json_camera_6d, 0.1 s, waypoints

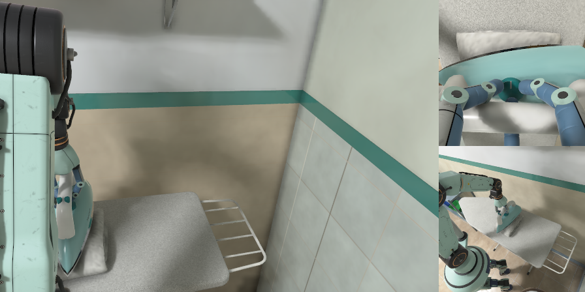R -383 126 869, -11 86 49, 21 -46 86, 20, tips 0 -20 147, 16 9 147, -13 8 147. Camera 1614, 10 -87 -49
{"arm": {"position": [-0.383, 0.126, 0.869], "rotation": [-0.971, -0.196, 0.136, 0.214, -0.462, 0.860], "gripper": 0.020, "thumb": [0.000, -0.020, 0.147], "index": [0.016, 0.009, 0.147], "middle": [-0.013, 0.008, 0.147]}}

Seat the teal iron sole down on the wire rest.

{"arm": {"position": [-0.383, 0.126, 0.869], "rotation": [-0.970, -0.198, 0.140, 0.218, -0.462, 0.860], "gripper": 0.007, "thumb": [0.000, -0.013, 0.147], "index": [0.010, 0.006, 0.147], "middle": [-0.007, 0.004, 0.147]}}
